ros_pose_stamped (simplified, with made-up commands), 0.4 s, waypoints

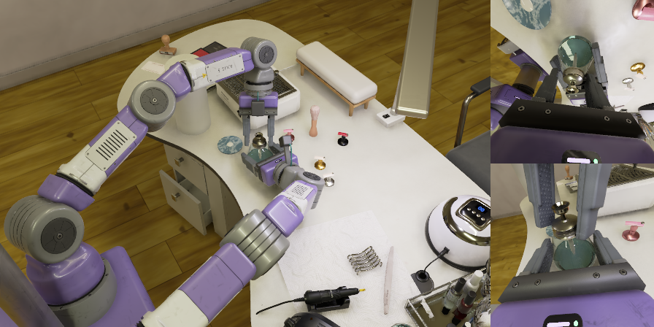R 565 273 31, 1 96 -27, 100 -1 0, 73. L 563 267 82, -24 -34 -91, 83 -56 -1, 50. Camera 121 -494 939, 32 61 -73, 86 -51 -5
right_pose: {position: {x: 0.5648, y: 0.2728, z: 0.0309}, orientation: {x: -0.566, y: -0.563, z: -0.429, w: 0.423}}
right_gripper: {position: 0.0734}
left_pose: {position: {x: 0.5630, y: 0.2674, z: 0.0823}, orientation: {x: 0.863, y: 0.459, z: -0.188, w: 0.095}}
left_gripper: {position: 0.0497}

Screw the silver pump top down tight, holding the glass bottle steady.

right_pose: {position: {x: 0.5646, y: 0.2731, z: 0.0305}, orientation: {x: -0.566, y: -0.564, z: -0.428, w: 0.422}}
right_gripper: {position: 0.0494}
left_pose: {position: {x: 0.5628, y: 0.2677, z: 0.0782}, orientation: {x: 0.879, y: 0.473, z: -0.058, w: 0.028}}
